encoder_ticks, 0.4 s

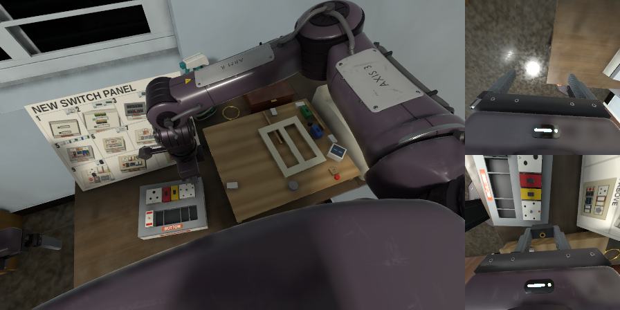R joints 89 13 -107 97 -72 -3 87, 411 -2 122, 0 0 -100, 100 -6 0, 44. L joints 94 92 -113 116 -73 -8 112, 332 421 127, 0 0 -100, 0 -100 0, 110. Torso joints 745. Base. Head -20 60. Camera 118 -20 699, 47 -17 -87, -34 -94 0
3057,2194,826,3148,1223,2011,3038,44,3113,3096,766,3362,1222,1954,3324,110,745,0,0,2048,1821,2732

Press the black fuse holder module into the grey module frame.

3054,2001,827,3087,1223,2023,3232,34,3114,3095,766,3363,1220,1954,3326,110,744,0,0,2048,1822,2732
